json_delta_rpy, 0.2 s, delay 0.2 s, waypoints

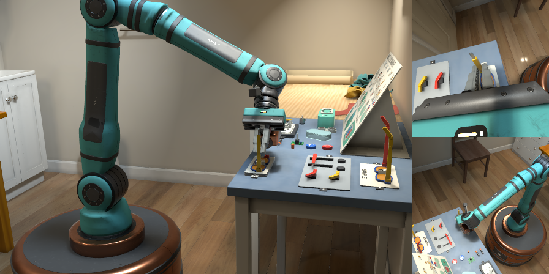R 632 115 66, 29 -64 -71, -91 -41 -1, 9. Camera 1307 -836 432, -65 71 -27, 74 67 -3

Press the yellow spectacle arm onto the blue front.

{"arm": {"position": {"x": 0.0, "y": 0.0, "z": -8.0}, "rotation": {"roll": -0.1, "pitch": 0.4, "yaw": 0.5}, "grip": 0.00}}
